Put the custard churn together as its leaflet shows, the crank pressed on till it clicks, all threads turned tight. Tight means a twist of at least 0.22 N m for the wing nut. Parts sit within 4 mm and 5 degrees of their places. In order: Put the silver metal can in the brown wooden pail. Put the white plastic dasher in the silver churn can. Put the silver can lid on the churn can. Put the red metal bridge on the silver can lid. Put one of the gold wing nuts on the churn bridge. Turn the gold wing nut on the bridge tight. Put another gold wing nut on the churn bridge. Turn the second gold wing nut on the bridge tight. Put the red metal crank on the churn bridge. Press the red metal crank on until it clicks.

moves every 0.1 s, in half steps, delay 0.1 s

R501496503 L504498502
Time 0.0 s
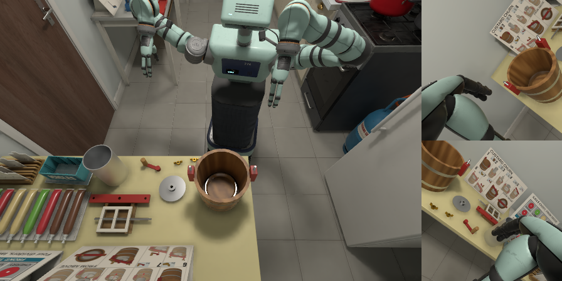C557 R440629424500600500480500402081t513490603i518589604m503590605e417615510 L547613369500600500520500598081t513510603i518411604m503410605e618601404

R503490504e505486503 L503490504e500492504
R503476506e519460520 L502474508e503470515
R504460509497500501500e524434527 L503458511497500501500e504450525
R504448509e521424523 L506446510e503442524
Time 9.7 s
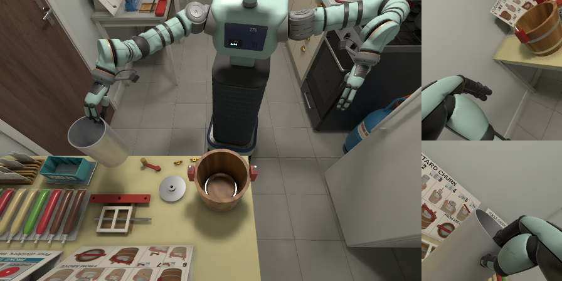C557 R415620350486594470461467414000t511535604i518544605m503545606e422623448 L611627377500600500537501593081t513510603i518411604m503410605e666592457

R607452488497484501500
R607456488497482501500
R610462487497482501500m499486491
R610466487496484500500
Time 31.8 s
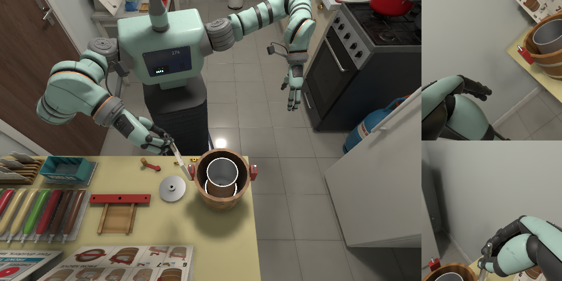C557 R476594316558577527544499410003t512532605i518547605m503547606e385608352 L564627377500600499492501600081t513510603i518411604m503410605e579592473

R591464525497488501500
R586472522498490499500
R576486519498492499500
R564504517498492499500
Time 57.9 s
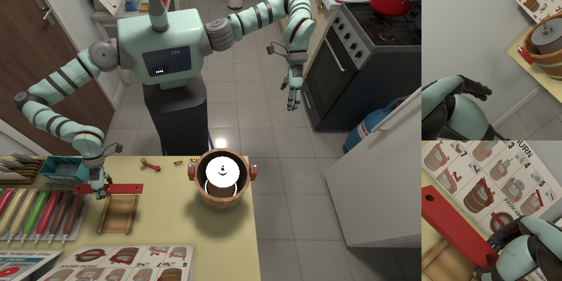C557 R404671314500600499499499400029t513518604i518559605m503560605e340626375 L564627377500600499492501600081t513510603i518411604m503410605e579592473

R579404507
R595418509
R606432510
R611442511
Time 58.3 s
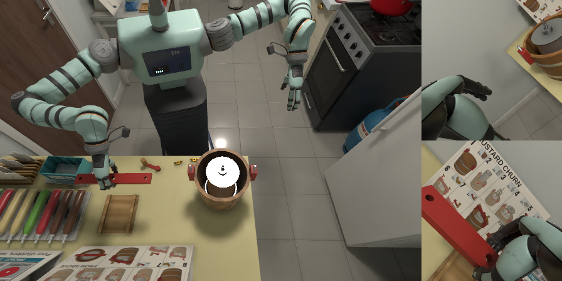C557 R420651315500600500498500400029t512518604i518559605m503560605e351619365 L564627377500600499492501600081t513510603i518411604m503410605e579592473

R612448512
R614456513
R617460512
R617464512
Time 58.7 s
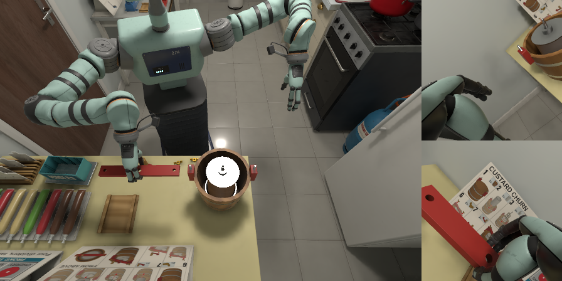C557 R446640316499600500498500400029t512518604i518559605m503560605e374612354 L564627377500600499492501600081t513510603i518411604m503410605e579592473

R617468512e618482489
R617470512e619488499
R616472514499500497500e622486510
R614474513
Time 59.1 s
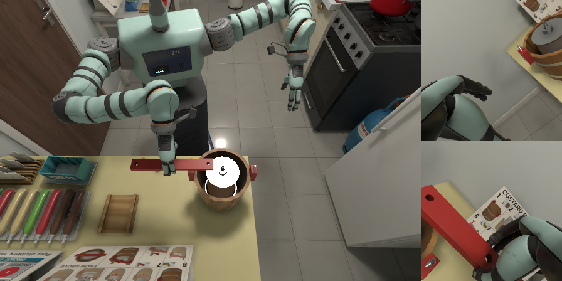C557 R472634318499600500498500400029t512518604i518559605m503560605e400606351 L564627377500600499492501600081t513510603i518411604m503410605e579592473

R611478511
R597488510
R580500508
R553520507
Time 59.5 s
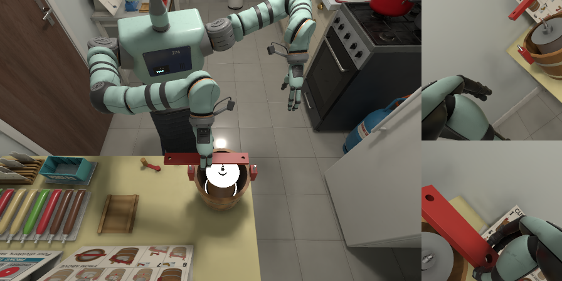C557 R497630320499600501498501400029t512518604i518559605m503560605e425603358 L564628377500600499492501600081t513510603i518411604m503410605e579592473

R528538504
R507540499
R498530499
R496512503
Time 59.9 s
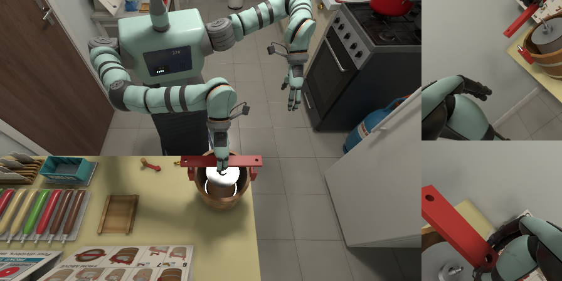C557 R506637321499600500498500400029t512518604i518559605m503560605e433606361 L564627377500600499492501600081t513510603i518411604m503410605e579592473

hold
R496496503
hold
hold
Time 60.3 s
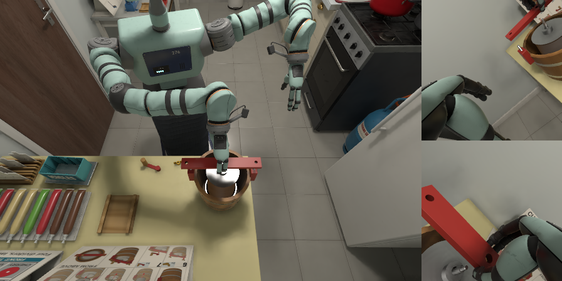C557 R506639321500600500498500400029t512518604i518559605m503560605e433608361 L564627377500600499492501600081t513510603i518411604m503410605e578592473

hold
hold
R494494503
hold
hold
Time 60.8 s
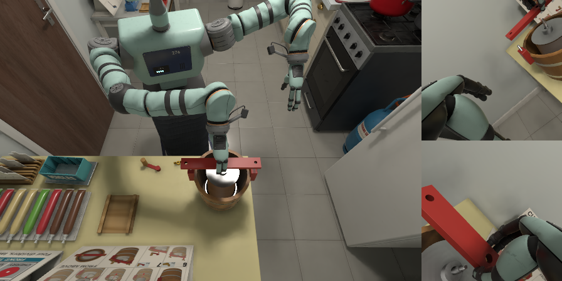C557 R505639321500600500498500400029t512518604i518559605m503560605e433608361 L564627377500600499492501600081t513510603i518411604m503410605e579592473

hold
R505504512499502502500
R511512517501502503500
R507514516
R503514511499500502500
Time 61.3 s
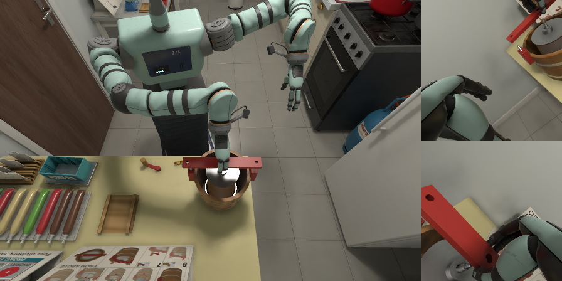C557 R507641322499600500497500400029t512518604i518559605m503560605e435608362 L564627377500600499492501600081t513510603i518411604m503410605e579592473

R500512504
R496508503
R496508503
R496508503
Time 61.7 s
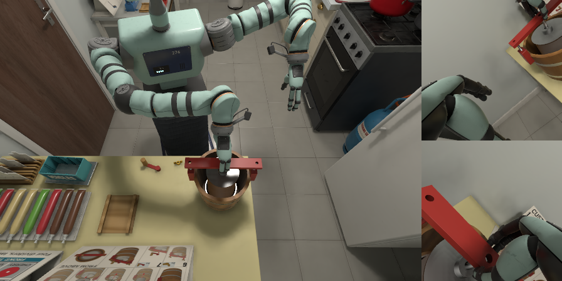C557 R508645323498600500497500400029t512518604i518559605m503560605e435610362 L564627377500600499492501600081t513510603i518411604m503410605e579592473

R496510503
R496512503
R496512503
R496512503
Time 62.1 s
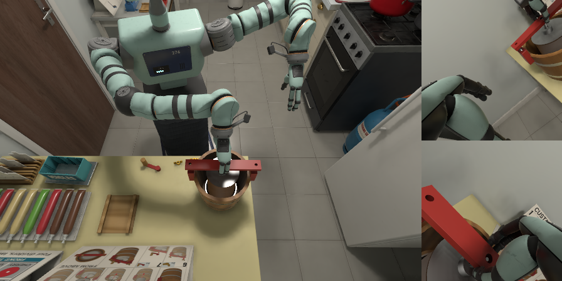C557 R508648323498600500497500400029t512518604i518559605m503560605e435612362 L564627377500600499492501600081t513510603i518411604m503410605e579592473

R496514503
R496514503
R496510503
R496506503
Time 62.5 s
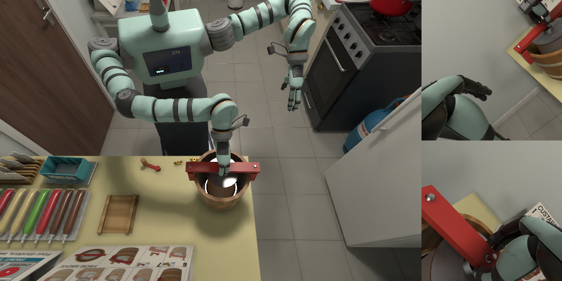C557 R508652323498600500497500400029t512518604i518559605m503560605e435614361 L564627377500600499492501600081t513510603i518411604m503410605e579592473

R496502503
hold
hold
hold
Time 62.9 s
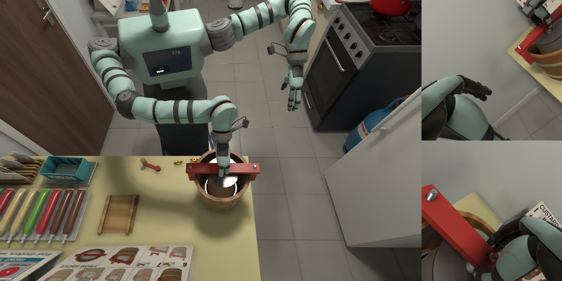C557 R507654323498600500497500400030t512517604i518559605m503560605e435615361 L564627377500600499492501600081t513510603i518411604m503410605e579592473

hold
R496496503t501509498i500493498m500497499
Rt500501500i500499500m500499500
Rt500499500i500501500m500501500
Rt500499500i500502500m500502500
Rt500498500i500502500m500503500
Rt500498500i500503500m500503500
Rt500493500i500508500m500507500
Rt500495500i500507500
hold
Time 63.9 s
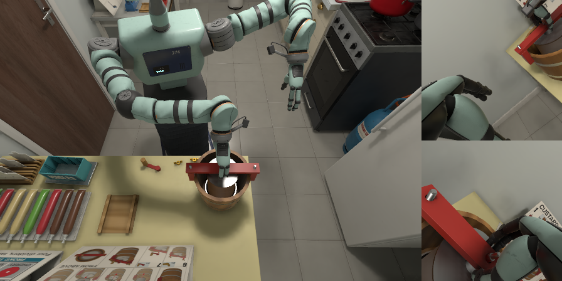C557 R507654323498600500497500400038t512513605i518564606m503565605e435615361 L564627377500600499492501600081t513510603i518411604m503410605e579592473

hold
hold
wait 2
R496474503
R495452504
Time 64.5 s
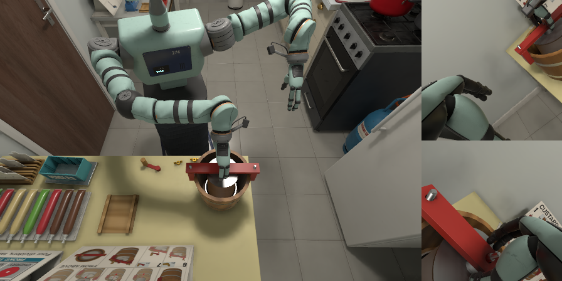C557 R507654323498600500497500400046t512510605i518569606m503569605e435615361 L564627377500600499492501600081t513510603i518411604m503410605e579592473

R492448507
R483454511500498500500t500504500i500497500m501497500
R460468523t500506500i500495500m501495500
R438484539501496498500m500495500
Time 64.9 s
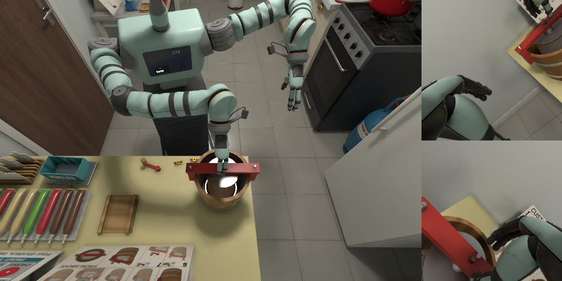C557 R505644325498600499498499400043t512511605i518567606m503568605e433610361 L564627378500600499492501600081t513510603i518411604m503410605e579592473

R416496552501494498500t500505500i500495500m500495500
R400504561502492501500t501510499i500493499m500496499
R395508566502492501500t500501500i500497500m500498500
R397514567504490502500t501509498i500493498m500496499
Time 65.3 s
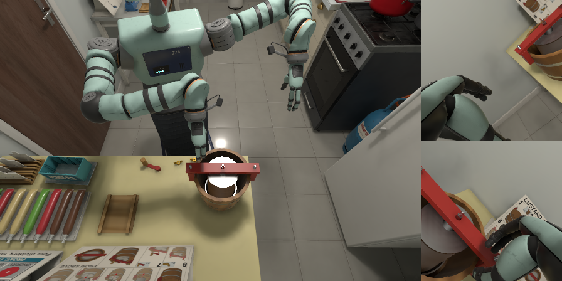C557 R487644337500600498504498400029t513520604i518560605m504562605e414609353 L564627377500600499492501600081t513510603i518411604m503410605e579592473

R401526564504490502500t500497500i500501500m500500501
R406542558504490502500
R419562551504490502500m500501500e430540498
R437580540504490502500e445566500
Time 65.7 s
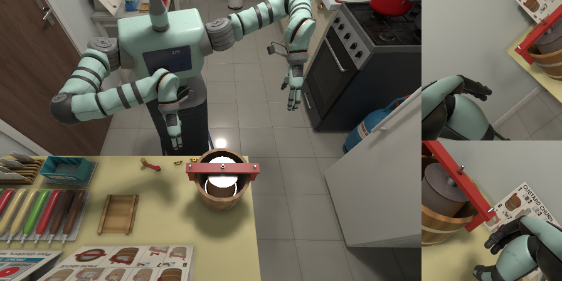C557 R466651350500600499512499401029t513519604i518560605m504561606e394608351 L564627378500600499492501600081t513510603i518411604m503410605e579592473

R456598526502490501500e459588505
R472610517502492501500e468602512
R485612510502492501500
R493608508500492500500
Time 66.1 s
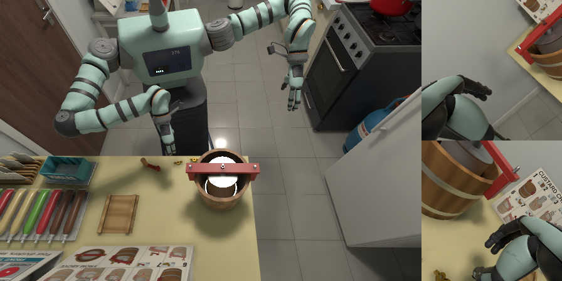C557 R458674355500600500519500402031t513517604i518561605m504561605e384626352 L564627377500600499492501600081t513510603i518411604m503410605e579592473

R495594504501494498500
R499576502501496498500
R499554502498498499500
R497536501498498499500
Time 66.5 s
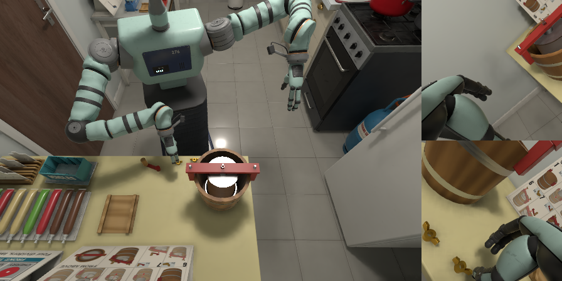C557 R458693355500600501523501403031t513517604i518561605m504561605e381643357 L564627377500600499492501600081t513510603i518411604m503410605e579592473

R497518501
hold
hold
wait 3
R501496503
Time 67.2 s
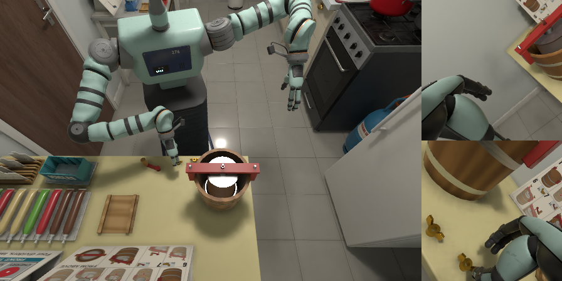C557 R458697355500600500523500403031t513517604i518561605m504561605e380646358 L564627377500600499492501600081t513510603i518411604m503410605e579592473

hold
R499498502
hold
hold
R501512503
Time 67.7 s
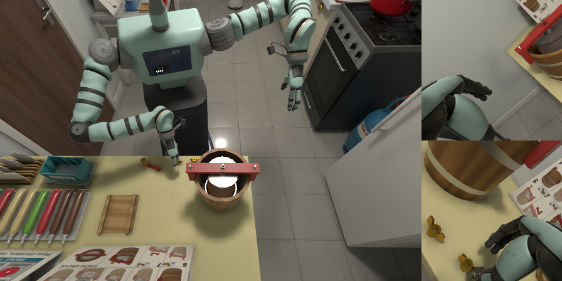C557 R458697355500600500523500403031t513517604i518561605m504561605e380646358 L564627377500600499492501600081t513510603i518411604m503410605e579592473

R503528504
R501536503
R499538502t500502500i500498500m500498500
R499532502t500505500i500496500m500496500
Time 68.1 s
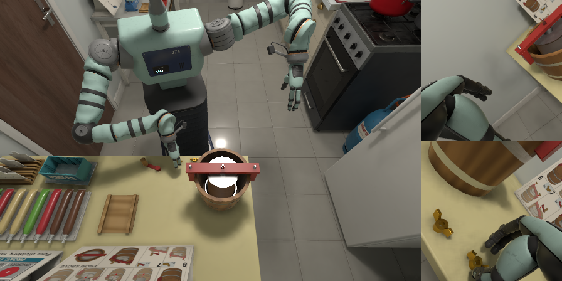C557 R459704356500600500523500403031t513517604i518561605m504561605e381650360 L564627377500600499492501600081t513510603i518411604m503410605e579592473

R497520501i500496500m500496500
R497510501t500504500i500496500m500496500
Rt500503500i500496500m500496500
Rt500503500i500496500m500496500
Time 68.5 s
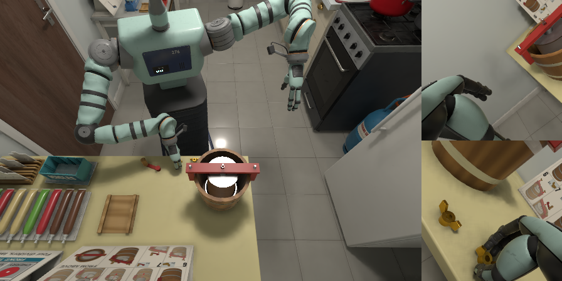C557 R459708355500600500523500403021t513522604i518556605m504556605e381653361 L564627377500600499492501600081t513510603i518411604m503410605e579592473

Rt500503500i500496500m500496500
Rt500503500i500496500m500496500
Rt500504500i500495500m500496500
Rt500504500i500495500m500495500
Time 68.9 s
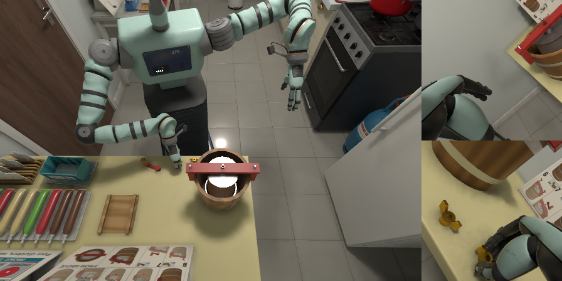C557 R459708356500600500523500403014t513525604i518551605m504551605e381653361 L564627377500600499492501600081t513510603i518411604m503410605e579592473

Rt499500500i500499500m499500500
Rt500505499i500498499m500499499
Rt500507498i500497499
Ri500497499
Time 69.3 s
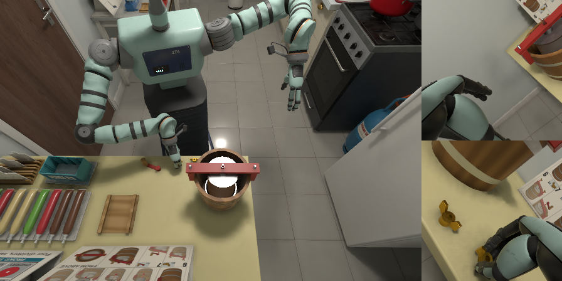C557 R459708355500600500523500403012t513525605i518550605m503551605e381652361 L564627377500600499492501600081t513510603i518411604m503410605e579592473

R497494501t500508498i499495499m500497499
R497490501t501507498
R499476502m500496499e503486490
R499456502500502500500t501505498i500496498m500497499e503478486
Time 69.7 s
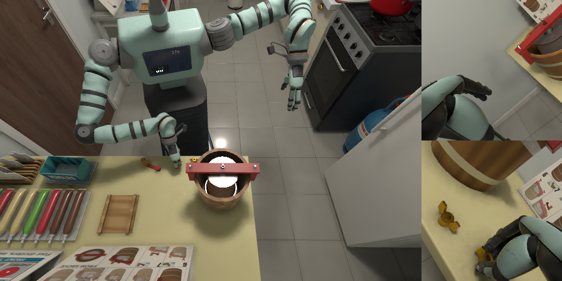C557 R459707356500600500523500403011t513527604i517549606m503551605e381652361 L564627377500600499492501600081t513510603i518411604m503410605e579592473

R497428501500506500500t500504499i500497498e505468482
R497402501500510500500t500505499i500497499e512452479
R500384500500514500500t500506499e520432472
R501372498500518500500t501507498e529408468
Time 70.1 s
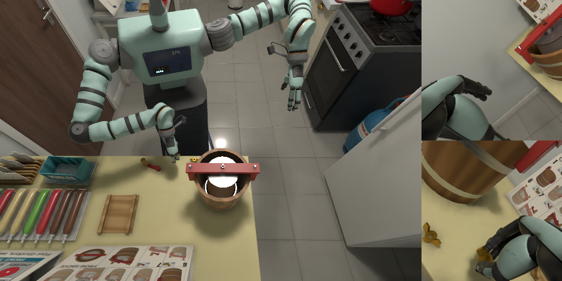C557 R459690355501600500518500402011t513526604i518549605m503550605e382645357 L564627377500600499492501600081t513510603i518411604m503410605e579592473

R504370493500520500500t501508498i500496498
R510372485500522500500
R520376468502522501500t500507498
R531386451502522501500
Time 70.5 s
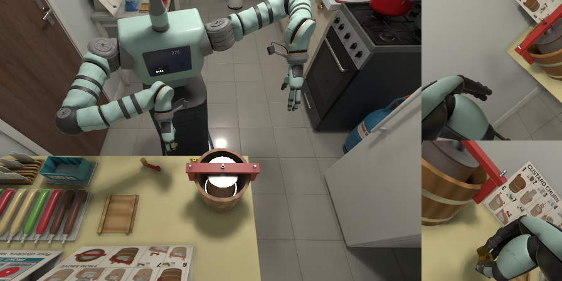C557 R461663352501600500503500400011t513527604i518549605m503550605e388622351 L564627377500600499492501600081t513510603i518411604m503410605e579592473

R543404435500522500500e545418504
R551422421500520500500e552448506
R549442420500516500500e554480505
R542458427498512499500e553500504
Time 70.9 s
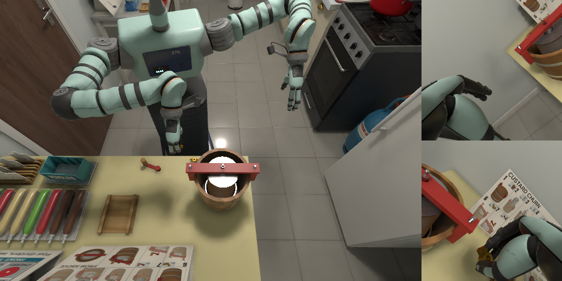C557 R471644337500600501487501401011t513527604i518549605m503550605e398603351 L564627378500600499492501600081t513510603i518411604m503410605e579592473

R533476445496508498500
R523494462496506498500
R512512479
R502522492498502499500
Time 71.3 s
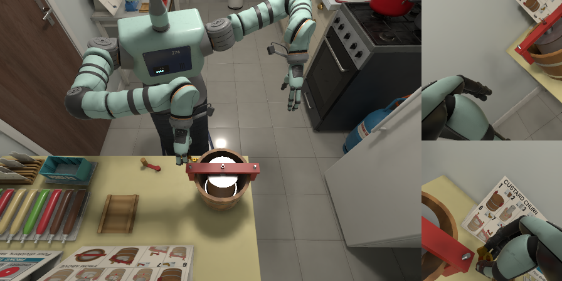C557 R478640326501600501481501402011t513527604i518549605m503550605e407603352 L564627377500600499492501600081t513510603i518411604m503410605e579592473

R498516499
R496504503498500499500
hold
hold
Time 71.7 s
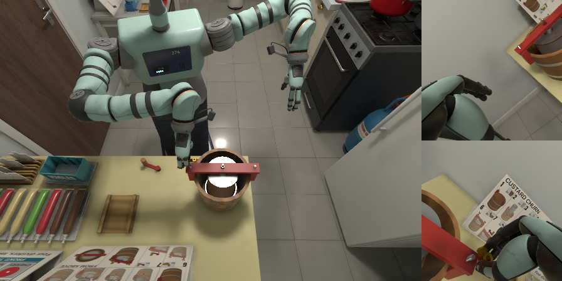C557 R478643325501600500480500402011t513527604i518549605m503550605e407606352 L564627377500600499492501600081t513510603i518411604m503410605e579592473

R506500497503500504500
R513502493504500509500
R510506494502500508500
R505510498502500505500
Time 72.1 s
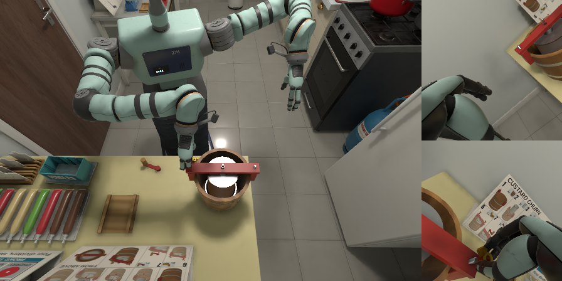C557 R480644324497600502480502402011t513527604i518549605m503550605e411606353 L564627377500600499492501600081t513510603i518411604m503410605e579592473

R499510502
R496506503
R497506501
R497508501
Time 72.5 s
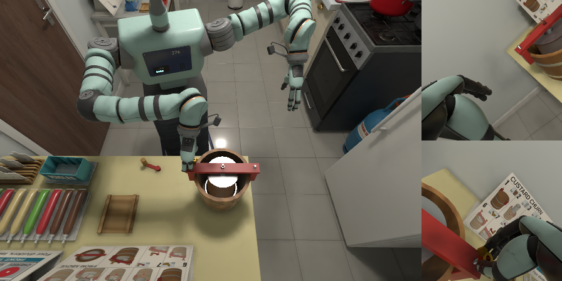C557 R481647324495600503480502402011t513527604i518549605m503550605e412607353 L564627377500600499492501600081t513510603i518411604m503410605e579592473

R497510501
R496510503
Ri499496499m501496498
hold
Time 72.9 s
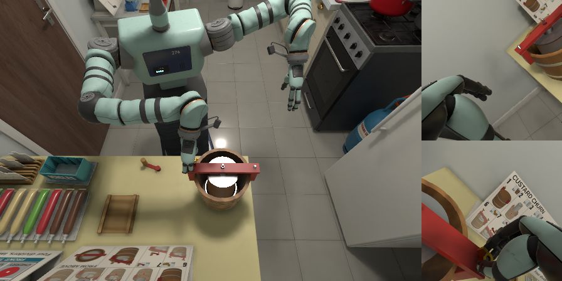C557 R481649324495600503480502402011t513527604i518549605m503550605e412609353 L564627377500600499492501600081t513510603i518411604m503410605e579592473

R498496504
hold
Rt500505499i500497499m500497499
Rt500502500i500499500m500499500
Rt500499500i500501500m500501500
Rt500499500i500501500
Rt500498500i500502500m500502500
Rt500497500i500502500m500502500
Rt500494500i500507500m500506500
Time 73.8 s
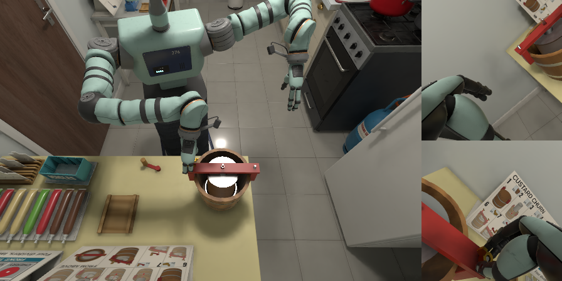C557 R481649324495600503480502402015t513525604i517552605m504553606e412609353 L564627377500600499492501600081t513510603i518411604m503410605e578592473

Rt500489500i500512500m500511500
Rt500485500i500516500m500515500
Rt500489500
hold
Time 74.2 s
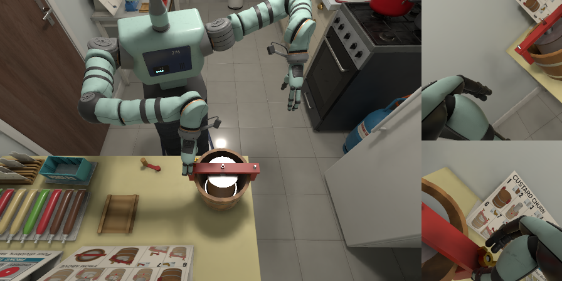C557 R481649324495600503480502402040t513513605i518565605m504566606e412609353 L564627377500600499492501600081t513510603i518411604m503410605e579592473

hold
hold
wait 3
R500490484497494494500
R505484466495488488500
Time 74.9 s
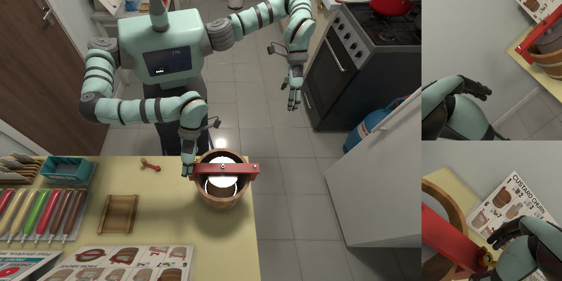C557 R481649324495600503480502402048t513509604i518569605m504570606e412609353 L564627377500600499492501600081t513510603i518411604m503410605e579592473

R508488468496486491500e496530498
R509496475497486496500
R508498477498486499500
R502496476498488499500
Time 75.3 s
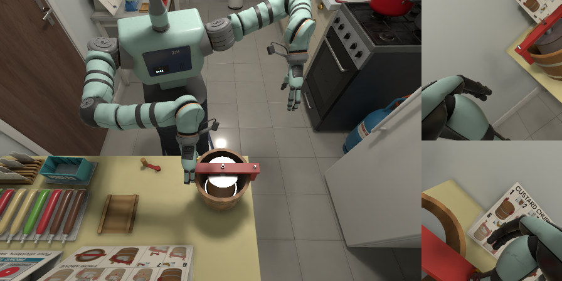C557 R483648317500600500490501401050t512507604i518569605m504570606e411614352 L564627377500600499492501600081t513510603i518411604m503410605e579592473

R493496476498488499500t501504500
R485498478498486499500t501505500
R476498485500486500500t500506500
R473496494500486500500t499506500
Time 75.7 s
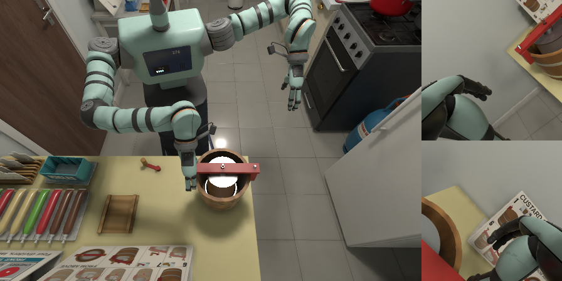C557 R483648312500600500500500400051t514506604i518569605m504570606e409616352 L564628378500600499492501600081t513510603i518411604m503410605e579592473

R474496506500486500500t498505500
R474498513500486500500t497503500
R479498518500486500500t496501500
R485498524500486500500t496499500
